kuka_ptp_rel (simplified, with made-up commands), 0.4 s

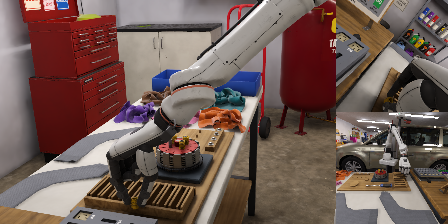R joints -41 22 109 -50 21 55, 561 400 60, 1 0 -100, 94 34 2, 2, tips 22 49 176, 23 83 178, 9 62 93, -14 58 84, -30 58 75. Torso joints 453. Base. Camera 11 933 506, 61 -74 -30, -78 -63 -4

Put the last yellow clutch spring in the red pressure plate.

PTP_REL {A1 2.34, A2 -4.87, A3 0.27, A4 0.72, A5 7.73, A6 -1.31}
GRIP(0.1)
SET_thumb({thumb_x 0.3, thumb_y -0.9, thumb_z 0.0})
SET_index({index_x 0.0, index_y 1.5, index_z 0.1})
SET_middle({middle_x 0.1, middle_y 0.6, middle_z 0.5})
SET_ring({ring_x 0.2, ring_y 0.9, ring_z -0.4})
